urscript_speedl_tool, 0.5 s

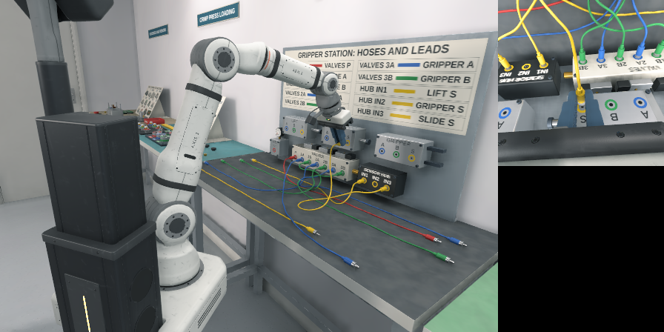R 321 223 1026, 41 87 28, -57 0 82, 11. Base. Camera 408, 1 30 95, 100 -2 0

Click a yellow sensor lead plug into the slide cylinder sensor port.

speedl(in_tool([-0.020, 0.000, 0.011, 0.00, 0.00, 0.00]), a=5)
rq_move(255)
set_base([0.000, 0.000, 0.000])
